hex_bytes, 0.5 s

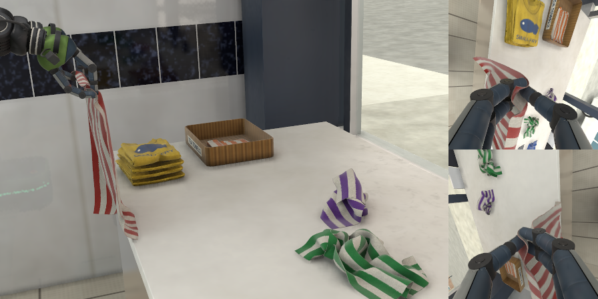R -322 256 1300, 56 82 11, -80 57 -20, 0, tips 0 -5 146, 12 3 146, -12 6 147. L -412 258 1550, 50 82 27, 74 -57 36, 0, tips 0 3 145, 12 -4 146, -12 -4 148. Base. Camera 644, -2 30 95, 100 5 0

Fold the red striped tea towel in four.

8107F4813800800800FFF8008008008008008008008008007E980C808800800800FFF80080080080080080080080080077A8DD7FE
